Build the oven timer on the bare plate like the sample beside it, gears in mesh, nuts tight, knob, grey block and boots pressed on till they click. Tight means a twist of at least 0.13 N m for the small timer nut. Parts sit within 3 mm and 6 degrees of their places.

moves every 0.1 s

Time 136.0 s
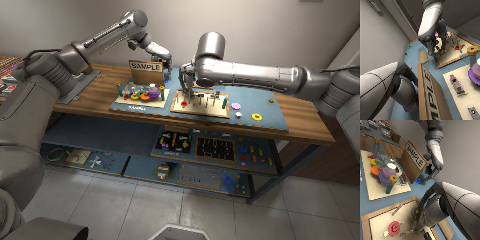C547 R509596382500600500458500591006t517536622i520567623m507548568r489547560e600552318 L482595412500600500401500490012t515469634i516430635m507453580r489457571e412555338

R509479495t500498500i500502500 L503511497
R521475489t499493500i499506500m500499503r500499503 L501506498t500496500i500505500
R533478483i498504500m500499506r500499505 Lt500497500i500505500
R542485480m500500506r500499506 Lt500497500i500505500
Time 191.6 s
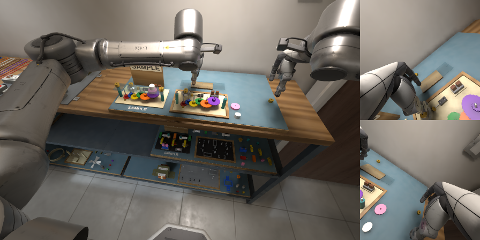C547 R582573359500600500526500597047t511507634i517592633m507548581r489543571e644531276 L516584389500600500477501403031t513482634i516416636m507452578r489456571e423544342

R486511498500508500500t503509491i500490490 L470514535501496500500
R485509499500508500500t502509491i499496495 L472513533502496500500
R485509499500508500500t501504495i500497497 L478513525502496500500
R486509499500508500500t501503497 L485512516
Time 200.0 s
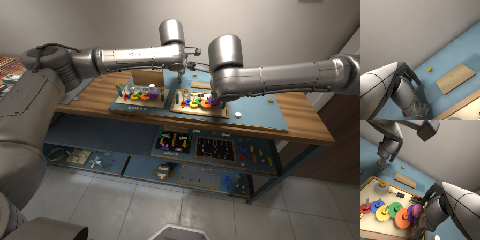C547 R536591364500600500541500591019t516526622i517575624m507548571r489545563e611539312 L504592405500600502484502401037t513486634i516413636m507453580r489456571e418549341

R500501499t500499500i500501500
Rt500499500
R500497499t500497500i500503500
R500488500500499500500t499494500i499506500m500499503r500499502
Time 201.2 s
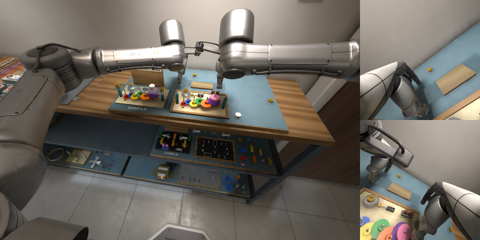C547 R540581374500600500534500594029t515519622i516582624m507547580r489544571e612533310 L504592405500600502484502401037t513486634i516413636m507453580r489456571e418549340

hold
hold
Rt499498503i499504504
Rt498490509i499513510
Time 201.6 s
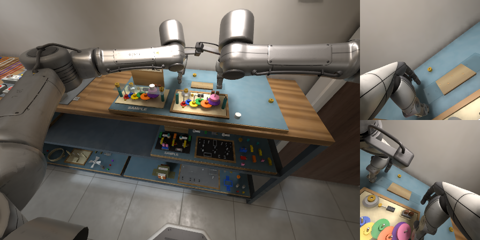C547 R540581374500600500534500594032t514518624i516585627m507547580r489544571e613533310 L504592405500600502484502401037t513486634i516413636m507453580r489456571e418550341

Rt496479511i500523510
Rt495476507i501523505
Rt497482501i501513501
Ri501506499
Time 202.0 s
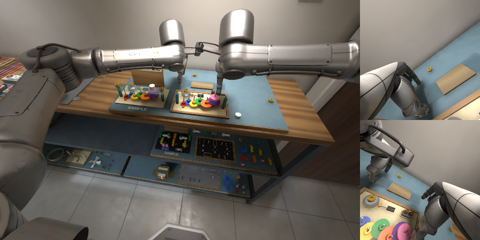C547 R540581374500600500534500594070t509493633i516610635m507547580r489544571e613533310 L504592405500600502484502401037t513486634i516413636m507453580r489456571e418550341

Rt499496499
hold
Ri500501500
L499494498
L498484496
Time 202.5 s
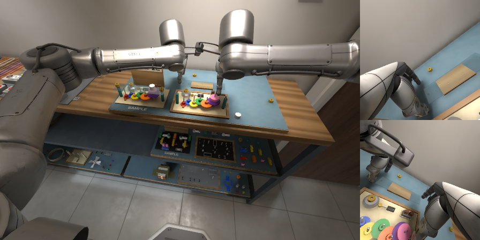C547 R540581374500600500534500594074t509490633i517613634m507547580r489544571e613533310 L504592404500600502484502401037t513486634i516413636m507453580r489456571e418549341

L494474489
L487470479499500500500
L481471470e477481491
L477476465
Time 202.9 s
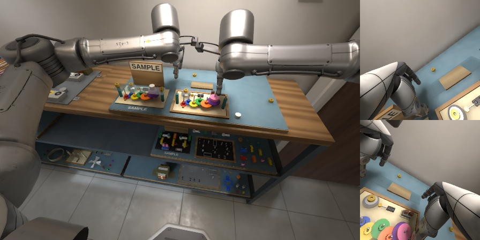C547 R540581374500600500534500594074t509490633i517612634m507547580r489544571e612533310 L499581397500600502484502401037t513486634i516413636m507453580r489456571e411543338

L475482462
L475486462498500500500
L478490466
L483495473498500501500
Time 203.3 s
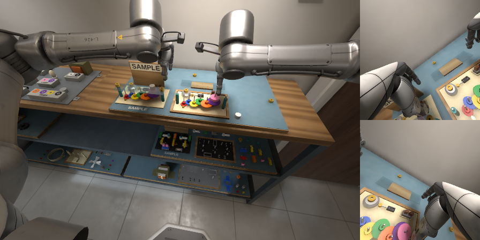C547 R540581374500600500534500594074t509490633i517612634m507547580r489544571e613533310 L489575382501600501484501401037t513486634i516413636m507453580r489456571e399539332

L489500483
L496501492
hold
hold
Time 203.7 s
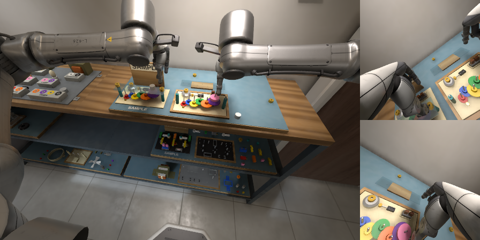C547 R540581374500600500534500594074t509490633i517612634m507547580r489544571e613533310 L486575378500600500484500401037t513486634i516413636m507453580r489456571e396538330

hold
hold
R511492494500494500500
R522487489500489500500
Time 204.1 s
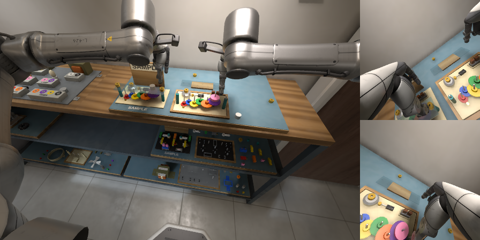C547 R543579373501600500529500596074t509490633i517612634m507547580r489544571e615533308 L486575378500600500484500401037t513486634i516413636m507453580r489456571e396538330

R527489487500487500500
R523494489500489500500
R513498494499494500500
R504499498
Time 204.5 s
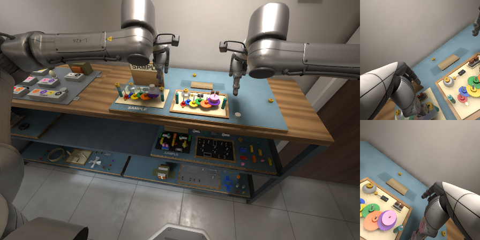C547 R550577370500600500516500599074t509490633i517612634m507547580r489544571e625532301 L486575378500600500484500401037t513486634i516413636m507453580r489456571e395538330

R499499499500499500500
hold
hold
hold
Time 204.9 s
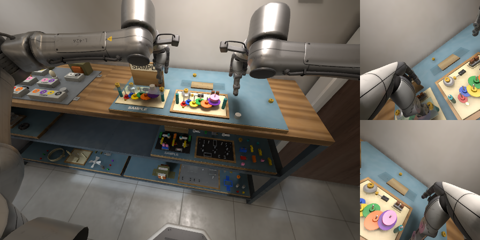C547 R551577370500600500516500599074t509490633i517612634m507547580r489544571e625532300 L486575378500600500484500401037t513486634i516413636m507453580r489456571e396538330

hold
R500499500t500502501i500497501 L501499500
R500501503t501507501i500492501 L506502507
R500502507t502510501i500489501 L512505517
R500504510t502510500i500489500 L518509526
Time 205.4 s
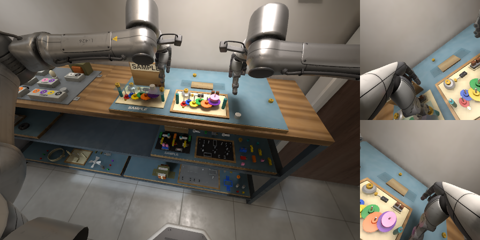C547 R551578371500600500516500599064t509495634i517604636m507547580r489544571e625533301 L489576382500600500484500401037t513486634i516413636m507453580r489456571e399539332

R500505513i500490500 L522511532501500500500e528509515
R500505515i500490500 L524514535e530510515
R500505517t501502499i500495500 L524515535502500499500e531513514
R500506519501500500500t501506500i500495500 L522519532e529515512
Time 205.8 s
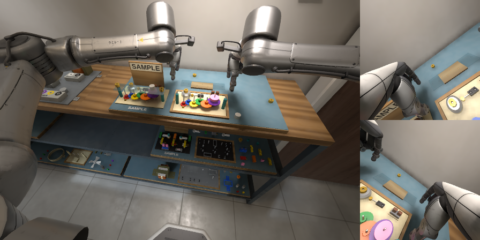C547 R550580378500600500516500599051t511502634i517592635m507547580r489544571e622535303 L498582396500600500484500401037t513486634i516413636m507453580r489456571e411543338

R500507520t502509500i500496500 L519523527
R499507519502500500500t501506500i500499500 L512523517502500500500
R499507519t500503500i500494500m500500499 L506520508
R499508519t500499500i500499500m499500500e489506509 L501512501
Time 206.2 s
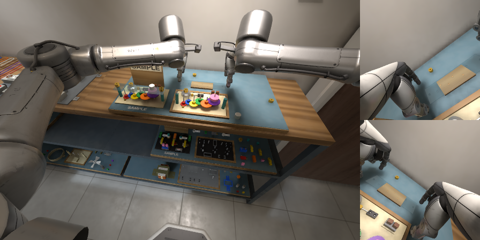C547 R550583385501600501516499599042t512510634i517589635m507547580r489544571e618538306 L504590404500600501484501401037t513486634i516413636m507453580r489456571e418548340

R499509518t501503500m500500501 L500504499
R500509516m500500501
R500510514
R500510511t499500500i500498500
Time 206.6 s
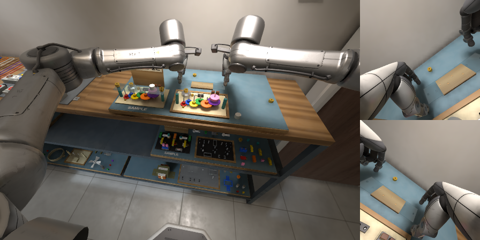C547 R550588394501600501516499599038t512513634i517588635m507547581r489544571e615540309 L504592405500600502484502401037t513486634i516413636m507453580r489456571e418550341

R500509508t500505500i500493500m500500498r500500499
R500507504t500501500i499500500m500500499r500500501
R500506500
R500504499501500500500i500504500m500500501r500500501
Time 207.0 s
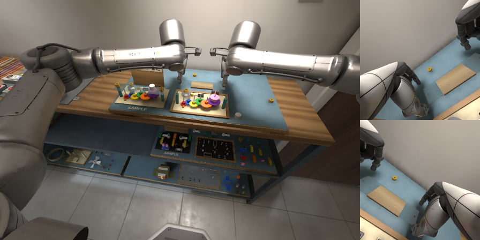C547 R550592397501600501516499599036t513515634i516586636m507547579r489544571e613543310 L504592405500600502484502401037t513486634i516413636m507453580r489456571e418549341

hold
hold
hold
R502503499 L501503499
R503507500 L503507500
